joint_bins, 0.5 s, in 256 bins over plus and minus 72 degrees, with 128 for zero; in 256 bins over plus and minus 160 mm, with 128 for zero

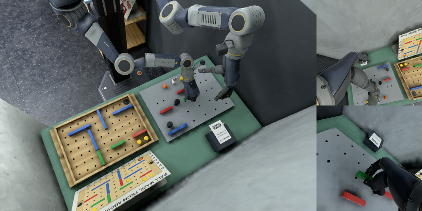R joints -31 60 -51 41 7 -73 69, 549 195 79, 0 0 -100, 100 -2 0, 9, tips 15 34 125, 24 57 126, 6 58 125, -10 40 59, -21 40 54. L joints -16 107 45 26 -44 -105 13, 648 98 464, -30 -29 -91, -93 -13 34, 96, tips 15 12 123, 21 -106 124, 4 -106 125, -13 -107 122, -28 -104 102. Torso joints 620. Base. Camera 808 -269 1035, -29 26 -92, 50 86 8

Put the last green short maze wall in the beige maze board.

159 117 125 172 128 110 114 0 128 128 128 128 128 128 128 128 128 128 129 127 128 129 126 128 128 128 128 128 128 128 255 128 128 128 128 128 128 128 128 128 128 128 128 128 128 128 127 128 128 128
